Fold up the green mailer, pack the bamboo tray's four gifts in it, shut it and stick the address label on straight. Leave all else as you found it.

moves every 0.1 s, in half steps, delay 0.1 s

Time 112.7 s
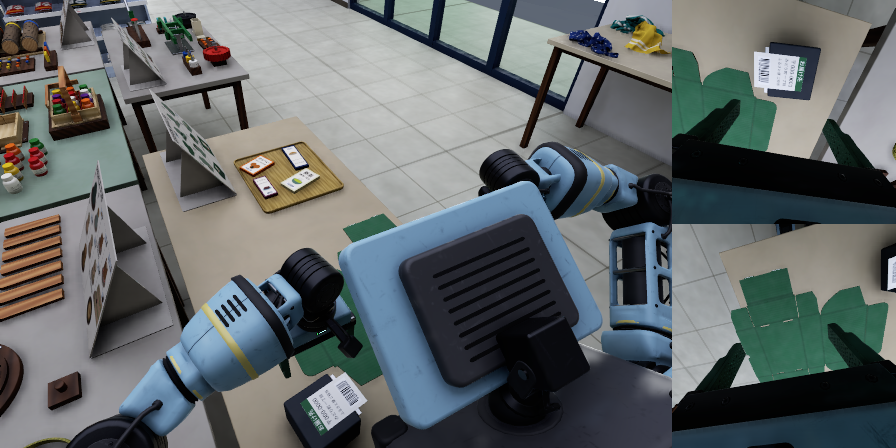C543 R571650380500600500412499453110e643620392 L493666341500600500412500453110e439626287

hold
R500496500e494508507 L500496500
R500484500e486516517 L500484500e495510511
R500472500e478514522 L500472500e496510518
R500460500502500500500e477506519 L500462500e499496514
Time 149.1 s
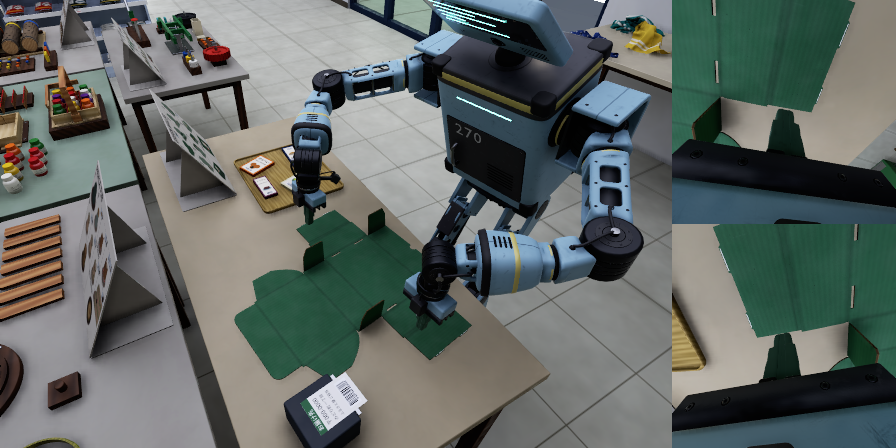C543 R481707481497600497560499420000e497633559 L556706382497600498560500420000e636636377

R507524594505500495500 L591524480503500495500
R503546564 L560546488
R502564533 L530564493
R501560513500500498500 L511562496500500498500
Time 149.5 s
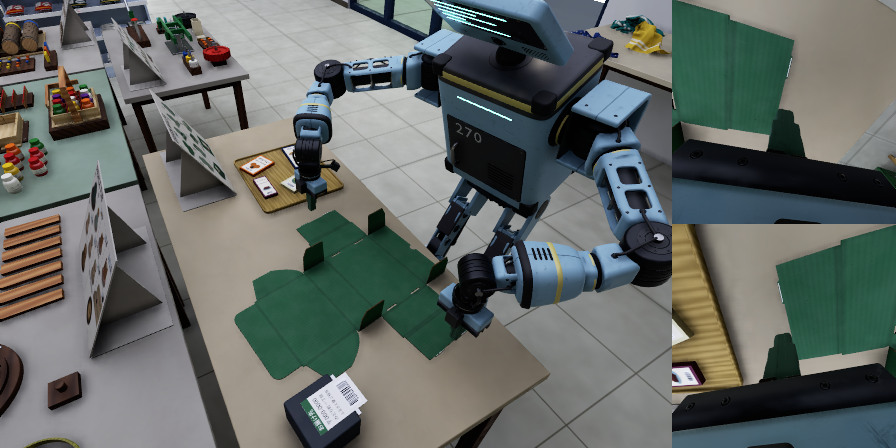C543 R482714498500600500561500420000e499636570 L572713378499600500560500420000e647639376

R500542502 L502544499
R500522498 L500520502
hold
hold
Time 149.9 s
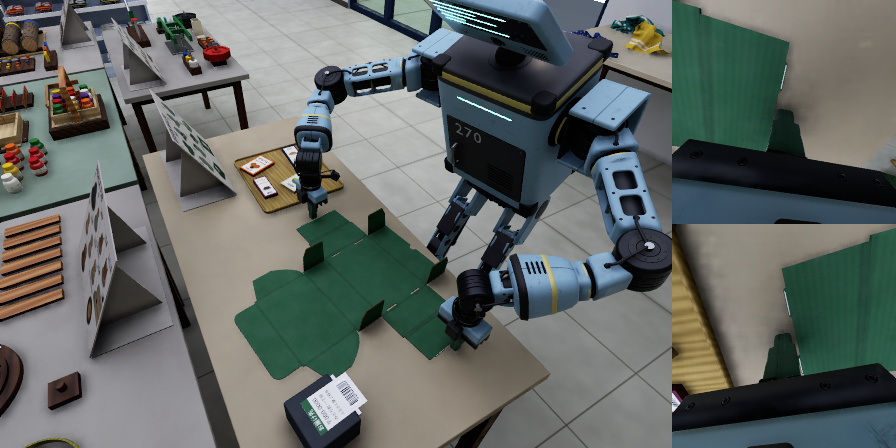C543 R482722499500600500561499420000e499639569 L573721378500600500560500420000e647642376

hold
R506502493 L494500507
R511500486 L489498514
R511490486 L491488510
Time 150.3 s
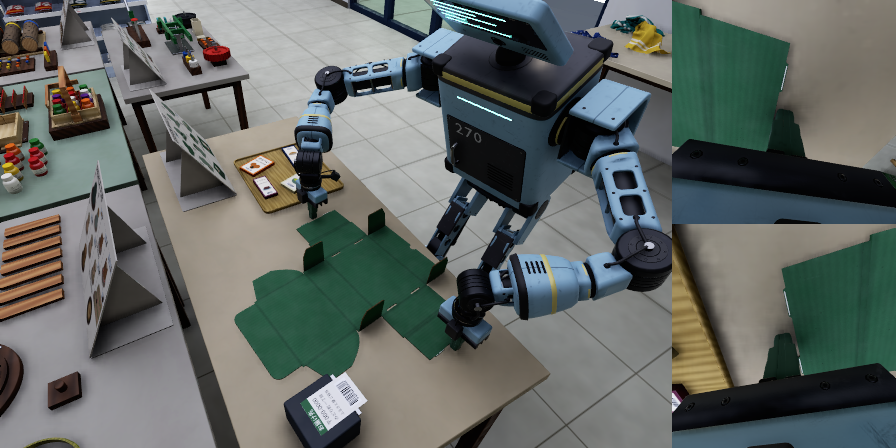C543 R482722498500600500560500420000e499639568 L572721379500600500560500420000e646642377

R507478489e497484497 L494476507e497484495
R510460486 L489460512
R513448478 L485448519
R519446474 L479446528
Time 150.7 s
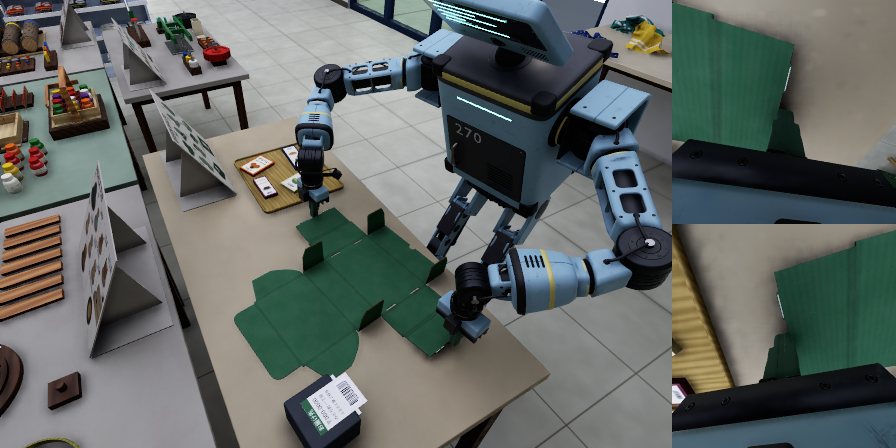C543 R484716497500600501560501420000e498635568 L571715380501600499560499420000e645638376

R524450467 L476452533
R528458461 L470460538
R531464456 L468466542
R535462449 L462462547
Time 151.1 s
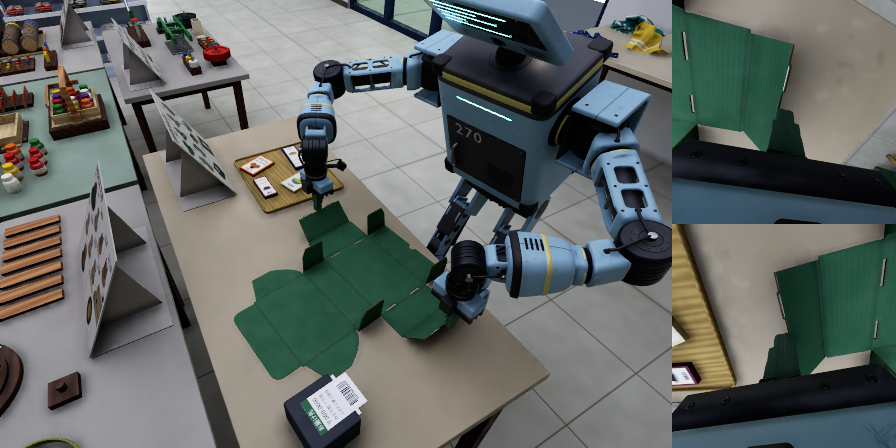C543 R488705491500600501560501420000e497632564 L567704386500600499560499420000e641636376

R535460449e495482462 L464460547e464482506
R522472468 L476472531
R508488492
L500498502
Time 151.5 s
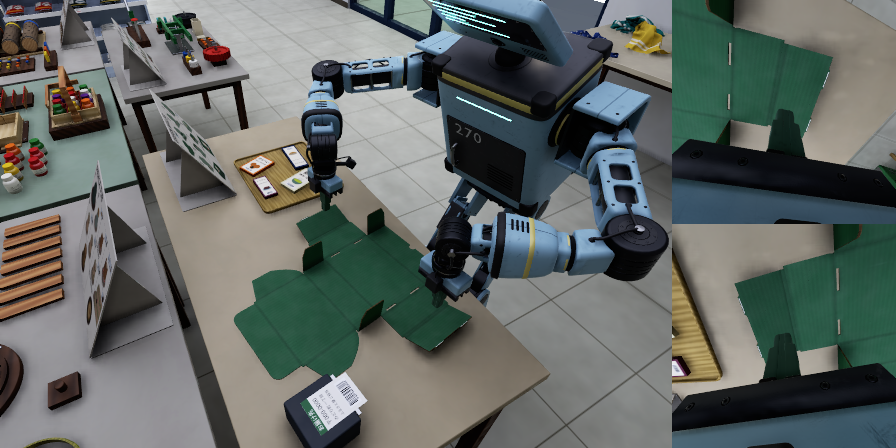C543 R494699483500600500561500420000e496630559 L561698394500600500560500420000e636633377

hold
hold
hold
R542506514500476500500 L495502540497500505517
